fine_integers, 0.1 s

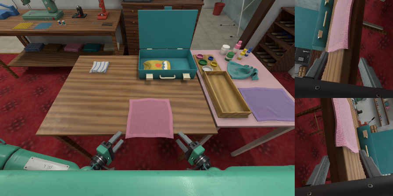R 365 -164 4, 83 53 -17, 21 -1 98, 59. L 365 140 2, 83 -52 -20, -23 1 -97, 61. Base. Head 0 52. Camera 128 0 634, 62 0 -79, 0 -100 0
36522,-16435,401,10926,17431,15640,5924,36535,13979,193,-11158,17628,-15290,6088,0,0,0,12,9013

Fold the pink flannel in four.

36896,-14414,66,10933,17431,15636,5924,36839,11938,94,-11172,17460,-15353,6088,-8,1,-1,7,9013
